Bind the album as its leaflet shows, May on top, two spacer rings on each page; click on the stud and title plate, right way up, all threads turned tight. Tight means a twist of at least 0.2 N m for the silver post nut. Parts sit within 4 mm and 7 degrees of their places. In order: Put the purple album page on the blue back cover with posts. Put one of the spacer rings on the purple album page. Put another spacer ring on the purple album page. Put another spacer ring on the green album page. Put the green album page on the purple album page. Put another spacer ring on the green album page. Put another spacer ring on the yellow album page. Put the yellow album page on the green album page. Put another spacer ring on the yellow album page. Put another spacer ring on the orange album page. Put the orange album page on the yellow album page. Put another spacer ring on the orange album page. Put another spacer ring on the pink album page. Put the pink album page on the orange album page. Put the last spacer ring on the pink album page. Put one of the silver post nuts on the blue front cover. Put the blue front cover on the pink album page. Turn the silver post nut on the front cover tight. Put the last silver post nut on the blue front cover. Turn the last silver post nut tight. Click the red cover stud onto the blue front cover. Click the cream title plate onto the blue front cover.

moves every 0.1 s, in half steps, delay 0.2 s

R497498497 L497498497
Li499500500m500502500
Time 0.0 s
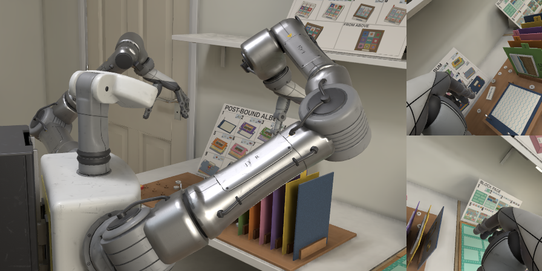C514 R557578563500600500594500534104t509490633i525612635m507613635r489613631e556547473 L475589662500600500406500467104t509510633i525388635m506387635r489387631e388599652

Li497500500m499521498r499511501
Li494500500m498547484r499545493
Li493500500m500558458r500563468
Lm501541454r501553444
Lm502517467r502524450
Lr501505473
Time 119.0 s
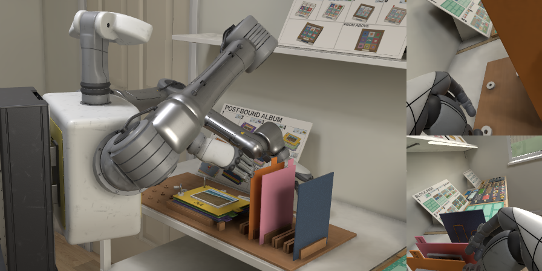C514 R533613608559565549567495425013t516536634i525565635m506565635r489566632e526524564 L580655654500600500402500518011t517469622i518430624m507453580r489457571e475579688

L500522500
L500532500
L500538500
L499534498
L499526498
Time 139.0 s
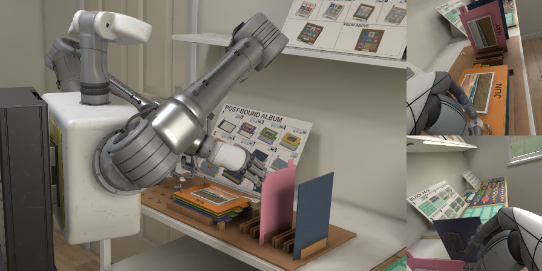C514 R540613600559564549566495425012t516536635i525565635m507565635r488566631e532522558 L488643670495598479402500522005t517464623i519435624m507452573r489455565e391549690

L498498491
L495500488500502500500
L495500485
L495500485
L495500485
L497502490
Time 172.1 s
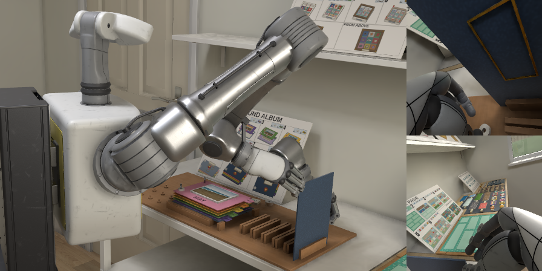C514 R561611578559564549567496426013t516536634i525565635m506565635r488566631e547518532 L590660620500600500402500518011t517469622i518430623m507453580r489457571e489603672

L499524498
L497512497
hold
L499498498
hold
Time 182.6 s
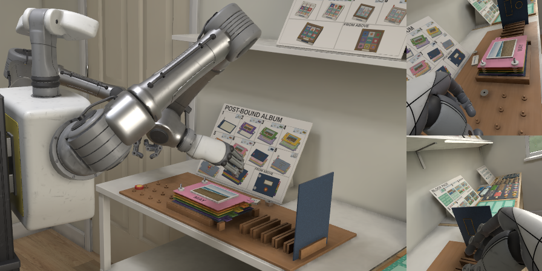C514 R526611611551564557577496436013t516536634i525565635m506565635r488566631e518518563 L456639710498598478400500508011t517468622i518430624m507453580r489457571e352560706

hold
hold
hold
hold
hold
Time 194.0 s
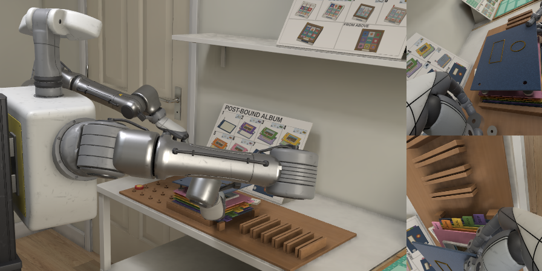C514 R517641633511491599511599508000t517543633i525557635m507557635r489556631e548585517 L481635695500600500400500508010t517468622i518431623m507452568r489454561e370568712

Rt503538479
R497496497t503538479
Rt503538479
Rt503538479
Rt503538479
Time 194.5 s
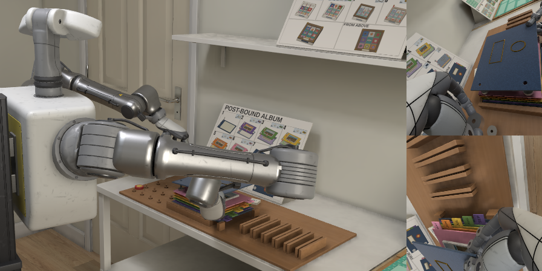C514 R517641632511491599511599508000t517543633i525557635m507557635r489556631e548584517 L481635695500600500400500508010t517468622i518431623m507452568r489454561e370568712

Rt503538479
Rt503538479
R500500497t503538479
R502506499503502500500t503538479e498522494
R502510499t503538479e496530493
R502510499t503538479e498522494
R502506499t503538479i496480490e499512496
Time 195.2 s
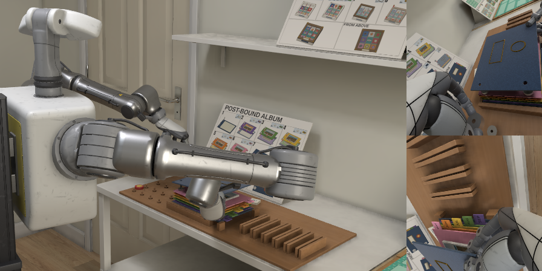C514 R517642633512490599511599508000t517543633i525557635m507557635r489556631e547588516 L481635695500600500400500508010t517468622i518431623m507452568r489454561e370568712

R500502497t503538479e498514494
R498502494t503538479e498514491
R495504494t503538479i496479489e499510496
R497502497t503538479e499510496
R500502500t503538479e497514497
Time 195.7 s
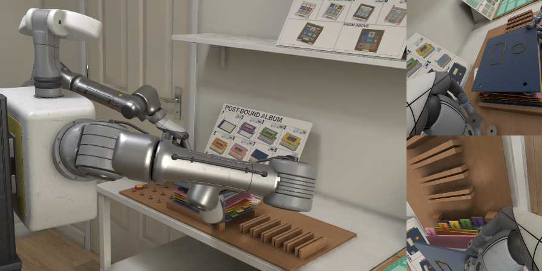C514 R517643632512490599511599508000t517543633i524557635m507557635r489556631e547591515 L481635695500600500400500508010t517468622i518431623m507452568r489454561e370568712

R500500500500500500500t503538479i495480490e499508498
R499498498497500497500t503538479e500502503
R499494498495500494500t503538479i495481490e500504503
R500492500495500494500t503538479e500504503
R500492500496500495500t503538479e501498504
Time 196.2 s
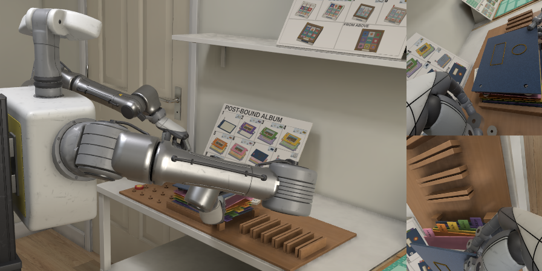C514 R517644632512492599513599506000t517543634i526556635m507557635r489556631e546592515 L481635695500600500400500508010t517468622i518431623m507452568r489454561e370568712

Rt503538479
Rt503538479
Rt503538479
Rt503538479
R496500493t501521492i497490496m499495498r500498499 L499498493500492500500
R493500485t500499500i500499500m500499500r500499500 L498502486500478500500
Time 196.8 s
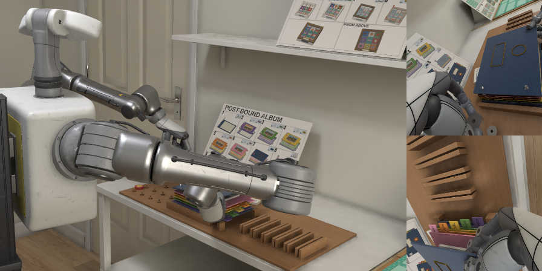C514 R517643633511495599516599503000t517543633i525557635m507557635r489556631e547592515 L481635695500600500400500508010t517468622i518431623m507452568r489454561e370568712

R486500475i500501500m500501500r500501500 L500504476500464500500
R480500464e493528467 L503506466503448500500t501494498i501505499r500499499
R478496459t500500499i500500499m500501499r500502500e489536457 L502508459503436500500
R478492459i500500499m500501499r500502500e488534455 L502508456502432499500
R485478470500498500500t499496500i500504500m500505500r500506500e494508468 L501510457502430499500
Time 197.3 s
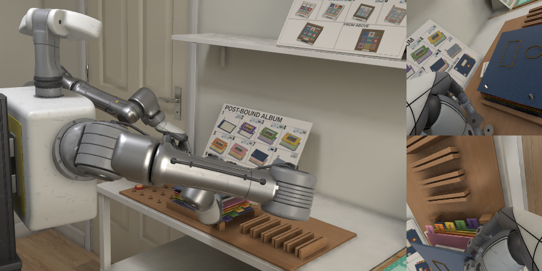C514 R513643627512495599516599503002t517541634i525559635m507558635r489557631e545597509 L481637690500600500403500475010t517468622i518431624m507452568r489454560e374576713

R495460488496496501500t499496501i500506501m500506501r500508500 L502510459500428500500
R504460507490492501500 L505510459501428502500
R509478526486486502500m499503500 L503512458501428502500
R514490535481484503500t500499500 L502512456501428504500e619534482
R514492538480484504500 L501510455501430504500e622492480
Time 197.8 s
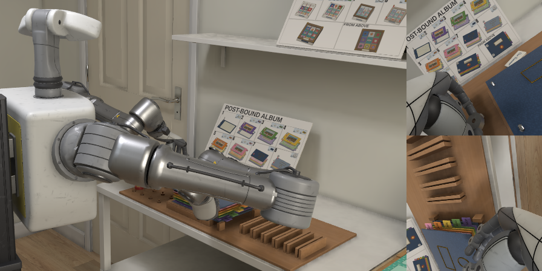C514 R511637624507500600515599499011t516537634i525564635m507564635r489565631e546589508 L482639679502600499441500420010t517467622i519431624m507452568r489453560e397593712

R513492536481484503500 L502508456503434503500e618440481
R513492536481484503500 L502506462503436503500e607414480
R516492537480484504500 L498502470501446504500e587424476
R514494538480482504500 L499502477500460503500e557456480
R512492539480482501500 L498500486500476503500e535478486
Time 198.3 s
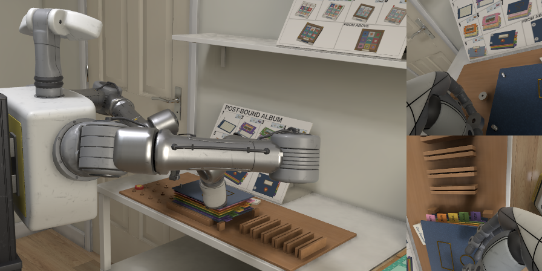C514 R515636635492518598513598483013t516536634i525565636m506565635r489565631e548570521 L482643668502600501500501400010t517467622i519431624m507452568r489453560e425580707

R512492539480484501500 Le518486493
R512496539481484503500e495498544
R512494539483484504500
R512494532484486503500
R508498525486488502500
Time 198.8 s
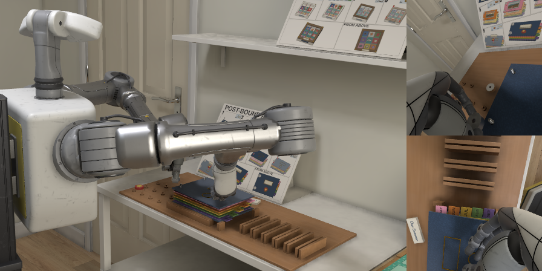C514 R519635645476536590514593467013t516536634i525565636m506565635r489565631e547565533 L482643666500600501515501401010t517467622i519431624m507452568r489453560e430576705

R503496516493492501500
R500496506
R499498498500500500500
hold
hold
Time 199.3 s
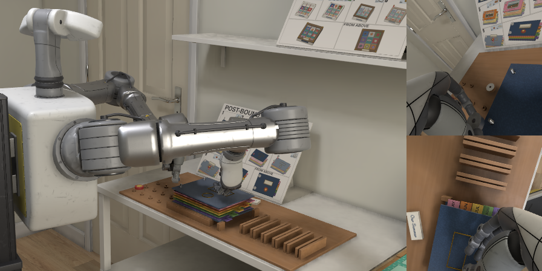C514 R520635650469543585515590460013t516536634i525565636m506565635r489565631e546567538 L482643666500600501515501401010t517467622i519431624m507452568r489453560e430576705

hold
R499498498 L499500498i500506497
hold
hold
hold
L500500500
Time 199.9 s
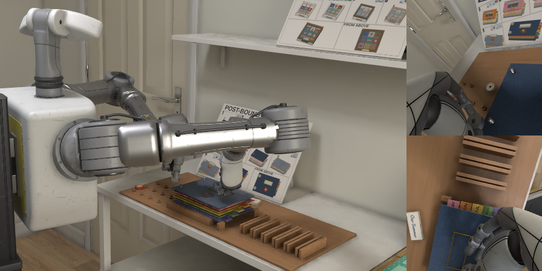C514 R520635650469543585515590460013t516536634i525565636m506565635r489565631e546567538 L482643666500600501515501401010t517468622i518431624m507452568r489453560e430577705

L506500500
L508498501e509494498
L510498499e509490495
L508498501499498498500e507490499
L508500501e506488498
L510500502e507490496
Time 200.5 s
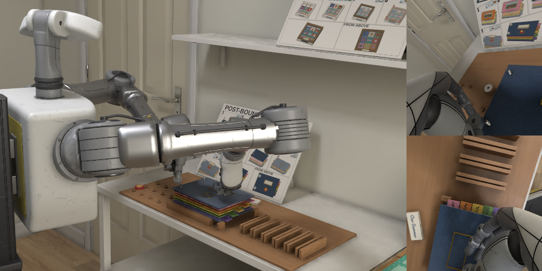C514 R520635650469543585515590460013t516536634i525565636m506565635r489565631e546566538 L484643666500600500515500401010t517468622i518431624m507452568r489453560e431575704

L510498502e507490496
L504500499e506490498
L500504497e506488498
L499504498e506486498
L499504498e506488495
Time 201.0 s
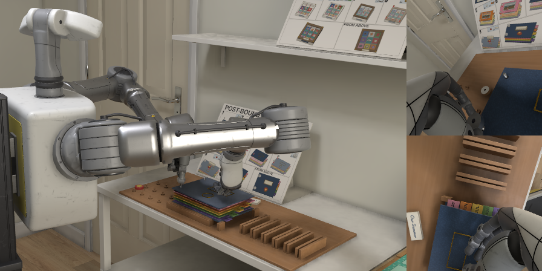C514 R520635650469543585515590460013t516536634i525565636m506565635r489565631e546566538 L487644667501600500516500401010t517468622i518431624m507452568r489453560e433571703

L499504498e508488494
L497506497e506486498
L499502498e506484498
L496508498e508492494
L499508498
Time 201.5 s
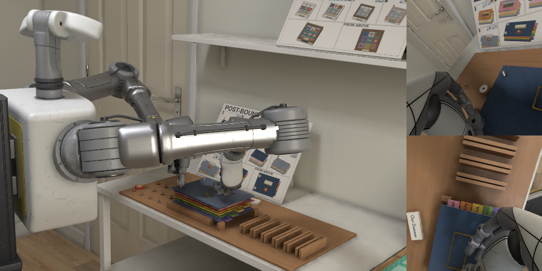C514 R520635650469543585515590460013t516536634i525565636m506565635r489565631e546566538 L487646667501600500515500401010t517468622i518431624m507452568r489453560e434567702

L500502500
L499500498
hold
hold
R499502498t500498500i499503500m500502500r500503501 L499500498500528503500t501493499i501507498
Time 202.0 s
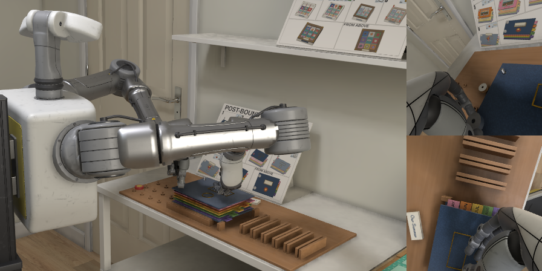C514 R520635650469543585515590460013t516536634i525565636m506565635r489565631e546567538 L487647667501600500516500401010t517468622i518431623m507452568r489453560e435567702

R499504498t499494500i499506500m500506500r500506501 L500500500500560503500t501492498i501508497
R497504500t499491500i500509500m500509500r500509500 L498500501500584500500t501492498e443494525
R498504501t498489500i500511500m500510500r500510500 L498502501499602498500m500499500
R500504500m500508500r500508500 L498502501499610498500e396486536
R499504498 L497500500499612498500
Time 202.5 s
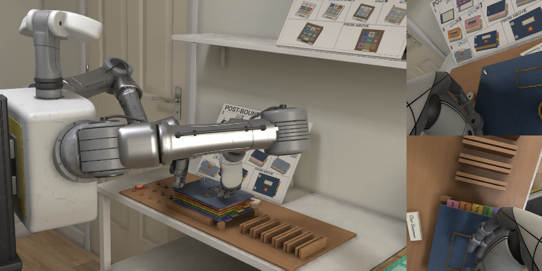C514 R520636651469543585515590460031t515527634i525574636m506574635r489575631e546568538 L487648667499600500458499409010t517468622i518431623m507452568r489453560e423565707

R499506498 L499500498499612498500
R499506498 L499500498496612498500e398476513
R499504498 L499500498496612498500
R499504496 L497500497496610498500e468448493
R499504496 L497500497496600498500
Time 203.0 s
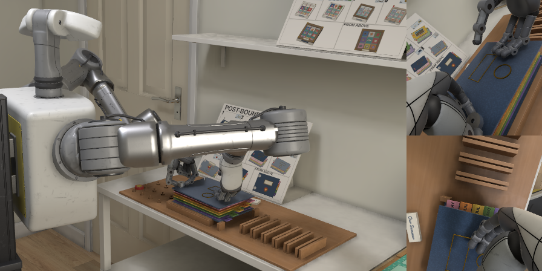C514 R520638651469543585515590460039t514523634i525578636m506579635r489579631e546569538 L487648668498600501400498492010t517467621i518431623m507451568r489453560e397558712

R500504497 L499502496496588498500
R500504497m500501501 L499500496497572500500
L500496500500546500500
R497502497500500500500 L506494500500524497500
Rm501504501 L506494498500516497500e525496492
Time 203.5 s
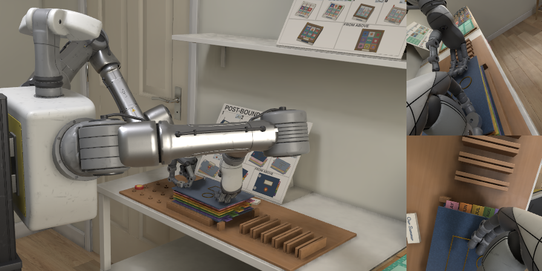C514 R521639650469543585515590459038t514523634i525578636m506576635r489579631e546569539 L487648667500600500421500562010t517467622i518431623m507451568r489453560e410535703

R497502500m501505501 L499498498501516502500e513512502
Rm500506501 L494502500501518504500e514512501
L496500498500518503500
Rm500507501 L496500498498516501500
R497504497 L497498497498516501500e514506498
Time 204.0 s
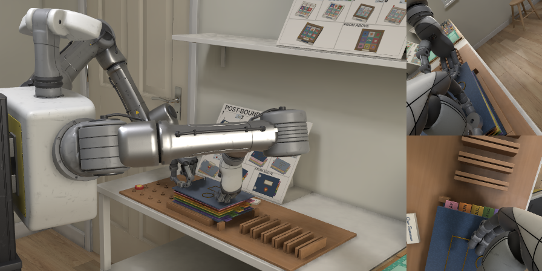C514 R520639651469544584515590459038t514523634i525578636m506575635r489579631e546569539 L487648667500600500432500574010t517467622i518431623m507451568r489453560e414535702

Rm500508502 L499498498500516500500
Rm500509502 L499500498500516500500
Rm500510502 L499500498500516500500e517510499
L499498498500518500500
R499506498m500510501 L499498498500522500500e514514501
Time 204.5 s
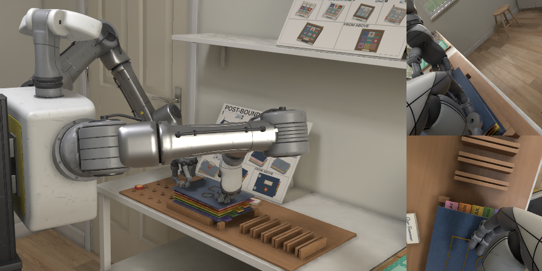C514 R520639651469544584515590459038t514523634i525578636m506576635r489579631e546569539 L487648667500600500444500583010t517467622i518431623m507451568r489453560e416536702

R499508498m501511501 L500498497500552500500e526536506
R499510498m501512501 L500498494498588501500e543562508
R500510497 L502500496498606501500e555580506
Rm500514502 L500500497501612502500e569574494
L499500498501612502500
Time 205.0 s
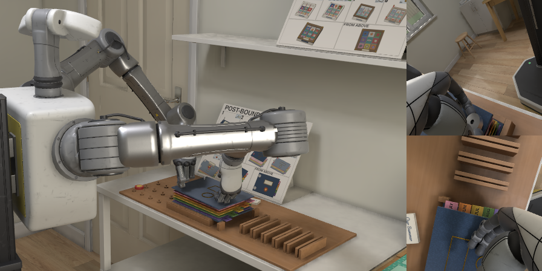C514 R520640651469544584515590459037t514523634i525578636m507575634r489579631e546569539 L487648667500600499502501600011t517468622i518432623m507451568r489453560e423547704

Rm500516503 L500500497500610503500
L499500496500610503500
Rm501517502 L499500496501612502500e580492445
Rm501518502 L499500496501612502500
L499498496501610502500
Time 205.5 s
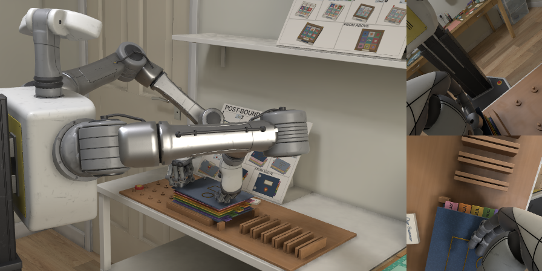C514 R520640651469544584515590459038t514523634i525578636m506575635r489579631e546569539 L487648667500600499588500547010t517468622i518432623m507451568r489453560e443552694

Rm501519502 L497498497501610502500
L497498497502612499500t500491498i501508497e535464457
Rm501520502 L497498497502612499500
L497498497501610502500
Rm500521502 L499498498501610502500e502460477
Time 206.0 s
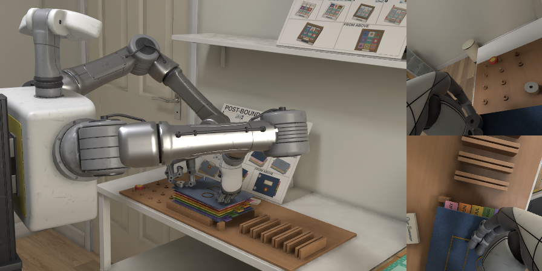C514 R520639651469544584515590459038t514523634i525578636m507576635r489579631e546569539 L487648667500600499585500447011t517468622i518432623m507451568r489453560e453543683

L499500498500612500500
Rm500522502 L499500498499612498500
L499498498500610500500e470460508
Rm500522502 L499498498500610500500
L499500498500606500500e451468523
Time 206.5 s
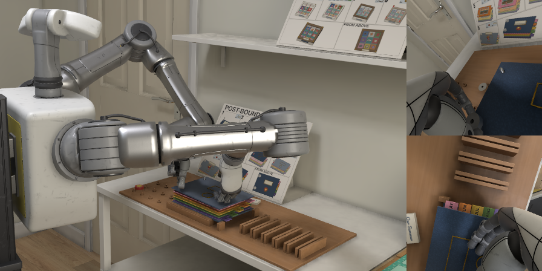C514 R520639651469544584515590459038t514523634i525578636m506577635r489579631e546569539 L487648667499600500495500400010t517468622i518431623m507451568r489453560e448532682

Rm500522502 L497498497499568498500
Rm500523502 L497498497499524498500
L499500498t500492498
Lt500492498
Rm501523501 L499500498500498500500t500494498i501507497
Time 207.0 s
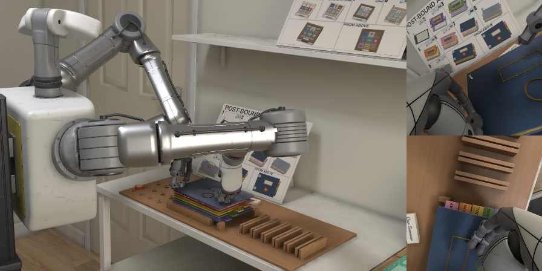C514 R520639651469544584515590459039t514523634i525578636m506577635r489579631e546569539 L487648667499600500446499416010t517467622i518431623m507451568r489453560e441528685

L499498498500496500500t500498499i500503499
L499496498500490500500t500501500i500499500
Rm501523502 L499496498500470500500
Rm501524502 L499498498500446500500t500501500
L500498497500420500500t500501500i500499500e541522478
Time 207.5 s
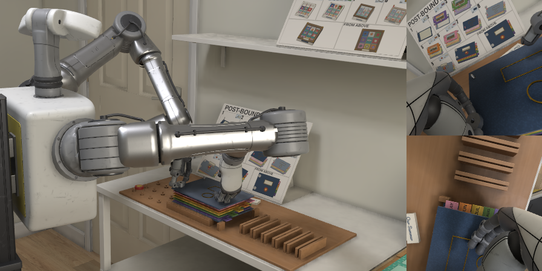C514 R520639651469544584515590459039t514523634i525578636m507577635r489579631e546569539 L486648667500600500456499410012t517468622i518429624m507451568r489453560e443529684

L502500499501400502500t500503500i500498500
L502500496501392502500t499504500i499497500
L500500497500390500500
L500500500500390500500i500499500m500501505r500502505e520542504
L500500500498390501500m500501506r500503507
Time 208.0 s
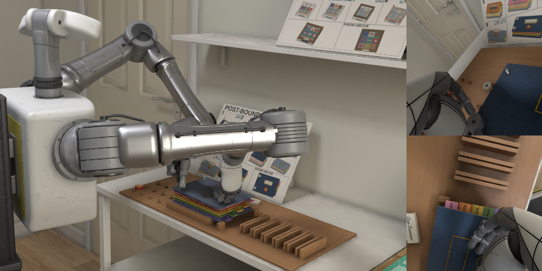C514 R520639651469544584515590459039t514523634i525578636m507578636r489579631e546569539 L486647667500600500545500410018t516473622i517426624m507451568r489453560e452537681

L502500499498392501500m500500506r500502508
Rm500524501 L502502499500390500500m499500506r500501506
L501502502500390500500m499501505r500500504e480538532
L500500503499390498500m500501505r500500503
L501500502499390498500
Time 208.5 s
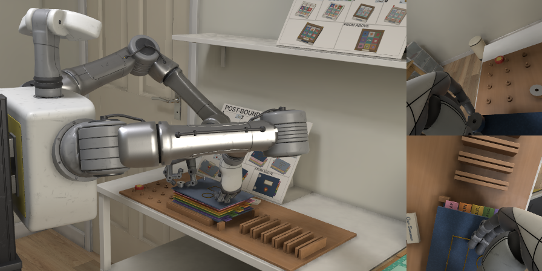C514 R520639651469544584515590459039t514523634i525578636m506578635r489579631e546569539 L487647666499600501600501494018t516473622i518426624m506452578r489457570e451548687

L500500503499390498500
L500500503499390498500e438518548
L500500503499390498500
L500500503499390498500
Rm501525501 L500500503499388498500e412496541
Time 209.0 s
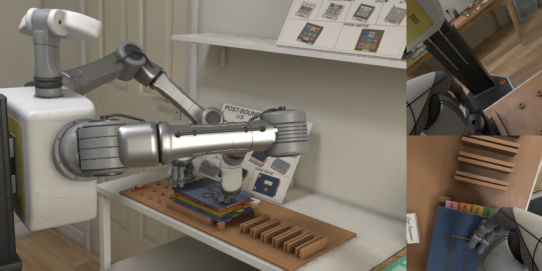C514 R520639651469544584515590459039t514523634i525578636m506578635r489579631e546569539 L487648667499600501556500583018t516473622i518426624m507453580r489456571e435552699

L498500501500388497500
L498498501500388497500
L498498501500390497500
L497498503500390497500
L497498500500390497500
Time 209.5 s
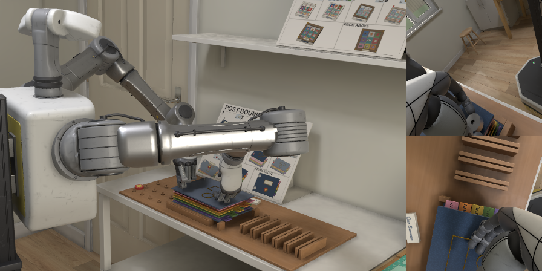C514 R520639651469544584515590459039t514523634i525578636m507578635r489579631e546569539 L487648667498600500455499589018t516473622i518426624m507453580r489456571e412548708

L500498497502390496500
L502496496502390496500e518442474
Rm500524501 L502496496502390496500e528466481
L497498500504390499500e527508498
L494500502504390502500t500499500e532546510
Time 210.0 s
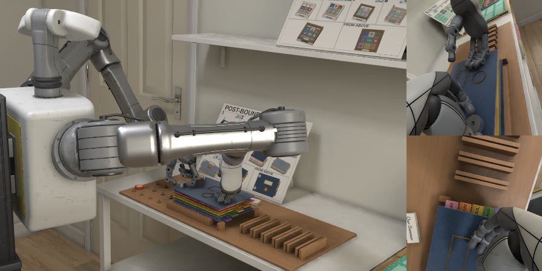C514 R520639651469544584515590459039t514523634i525578636m507578635r489579631e546569539 L488647667500600498400500506018t516474622i518426624m507453580r489456571e410536704

L493502501504388502500e549568511
L493502498504390502500
L496500495505390503500
L500498494505390503500
Rm500523501 L500498494505390503500e600500451
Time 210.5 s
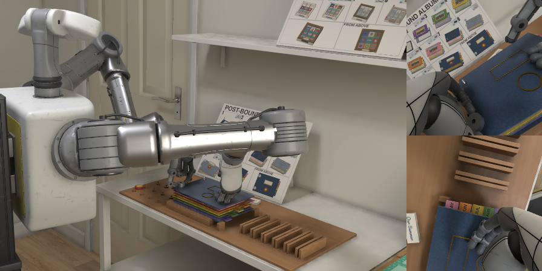C514 R520639651469544584515590459039t514523634i525578636m506578635r489579631e546569539 L486648668500600497446498416017t516473622i518426624m507453580r489456571e425547703

R499514496 L499498496505396503500
L499496496504432502500
Rm501524502
L499498498503496503500
L500498500
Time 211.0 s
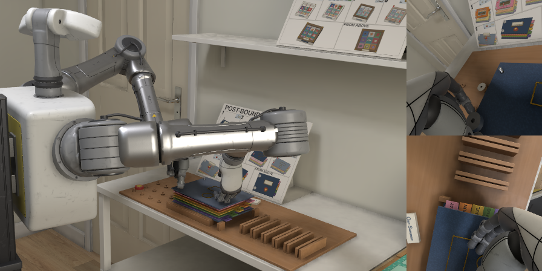C514 R520639651469544584515590459039t514523634i525578636m506578635r489579631e546569539 L486648667500600499515499401017t516473622i518426624m507453580r489456571e441547695

hold
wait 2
L500500500
L501500502
hold
hold
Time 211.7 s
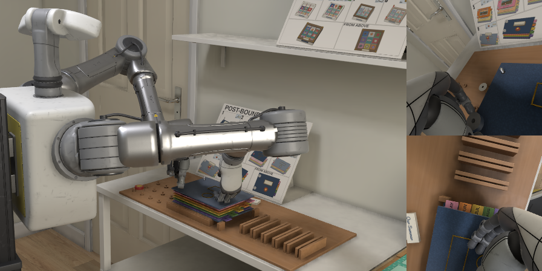C514 R520639651469544584515590459039t514523634i525578636m507578636r489579631e546569539 L487648667499600500515500401017t516473622i518426624m507453580r489456571e442547694

Rm500523502
hold
Lt500497500i500503500
Rm500523501 L499498498500500497500t501495500i501505500
Lt501495500i501505500
L497498500t501495500i501505500
L499498498500502500500t500499499i500502499
Lt500496499i500505498m500500498r500500499
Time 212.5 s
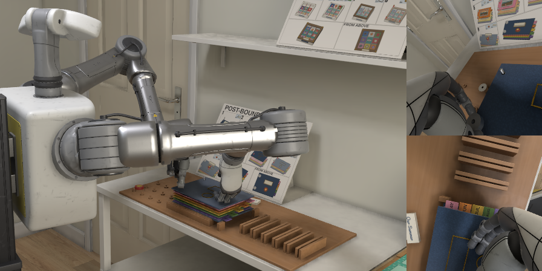C514 R520639651469544584515590459039t514523634i525578636m506578636r489579631e546569539 L486647667500600500515500401012t516469622i518430624m507453580r489456571e441547694

L500500500500504500500t501492497i501508496m500500496r500500497
L500500500500508500500t500491497i501509496
L499498498500520500500t501491498i502509497m500500497r500500497e493492501
L499498498500542500500t500491498m500500497r500500497
L498498501500568500500t500491498m500500497r500500497
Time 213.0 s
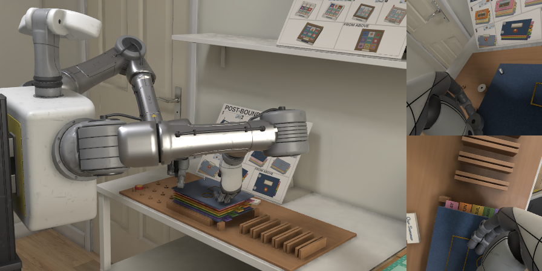C514 R520639651469544584515590459039t514523634i525578636m506578635r489579631e546569539 L486648667500600500509500400010t517468622i518431623m507453577r489456569e440547695

L500498503500592500500t500492498m500500497r500500497e429504540
L498500501499606498500t501492497i501509496m500500497r500499497
Rm500524501 L500500500499610498500t501491497m500500497r500499497e393504547
L500500500499610498500e383512542
L500498500499610498500t500491498m500500497r500499498
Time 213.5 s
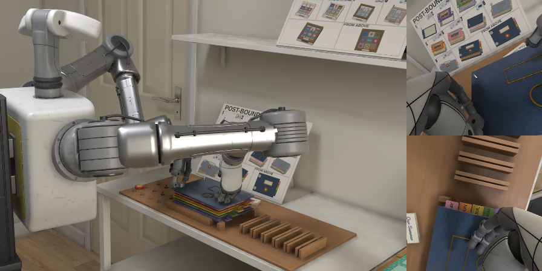C514 R520639651469544584515590459039t514523634i525578636m506578635r489579631e546569539 L486648667499600500437499423010t517467622i519431624m507453572r489456564e420547705

L498498501499610498500
L500500500497610497500
L502500499496612498500t500492498m500499499r500499499
L502498499497612500500
L502498499499610498500e569452470
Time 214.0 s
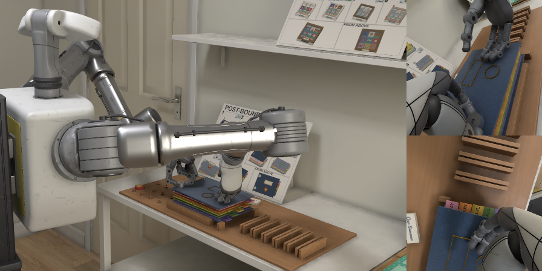C514 R520639651469544584515590459039t514523634i525578636m506578635r489579631e546569539 L487648668500600501401500516009t517467622i518430623m507453568r489454561e402544708

Rm501524502 L503498497499610498500t500493498e576484478
L500498497498610501500t500492498e570522490
L500498497498610504500t500491498e564552501
L499500498501610504500t500491498e565570502
L499500498501608504500t500491497e570564493
